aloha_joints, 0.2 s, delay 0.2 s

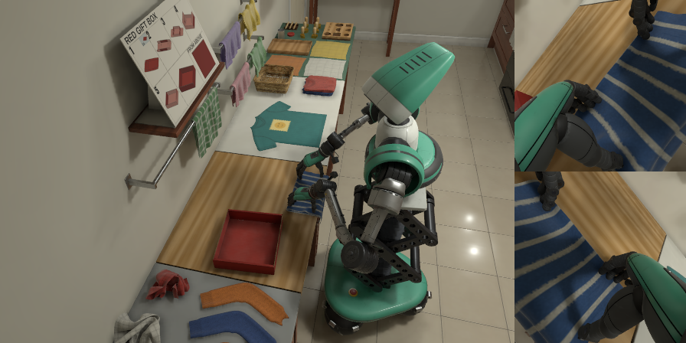R joints 20 50 -51 137 13 -75 50, 356 -99 15, 1 -1 -100, 96 29 0, 85, tips 16 -4 124, 21 96 125, 4 96 125, -12 96 122, -27 94 107. L joints 24 54 -54 136 17 -69 48, 357 95 15, 2 0 -100, -92 39 -2, 85, tips 17 4 124, 21 -96 125, 5 -96 125, -13 -96 121, -27 -96 107. Torso joints 256. Base. Camera 193 1238 1303, 22 -70 -68, -97 -25 -6
[0.414, 0.938, -0.942, 2.382, 0.293, -1.206, 0.831, 0.88, 0.017, 0.004, 0.124, 0.021, -0.096, 0.125, 0.005, -0.096, 0.125, -0.013, -0.096, 0.121, -0.027, -0.096, 0.107, 0.343, 0.878, -0.885, 2.389, 0.222, -1.308, 0.874, 0.88, 0.016, -0.004, 0.124, 0.021, 0.096, 0.125, 0.004, 0.096, 0.125, -0.012, 0.096, 0.122, -0.027, 0.094, 0.107, 0.256, 0.000, 0.000, 0.000]

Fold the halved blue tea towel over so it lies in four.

[0.477, 0.884, -0.925, 2.279, 0.356, -1.184, 0.771, 0.85, 0.016, 0.000, 0.125, 0.021, -0.096, 0.125, 0.004, -0.096, 0.125, -0.013, -0.096, 0.121, -0.028, -0.097, 0.106, 0.407, 0.832, -0.863, 2.293, 0.288, -1.286, 0.817, 0.84, 0.016, 0.000, 0.126, 0.021, 0.093, 0.126, 0.004, 0.094, 0.126, -0.012, 0.092, 0.122, -0.027, 0.093, 0.107, 0.256, 0.000, 0.000, 0.000]
